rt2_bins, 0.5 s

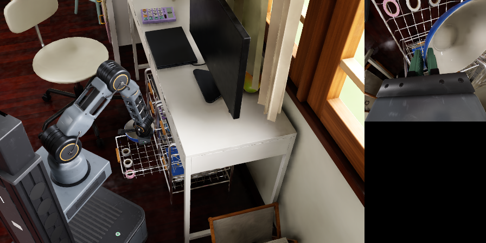R 450 -68 478, 20 24 -95, 68 67 31, 13. Camera -553 -879 1911, 60 35 -71, 50 -86 0

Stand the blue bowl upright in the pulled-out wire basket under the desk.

0 128 128 93 128 128 128 254
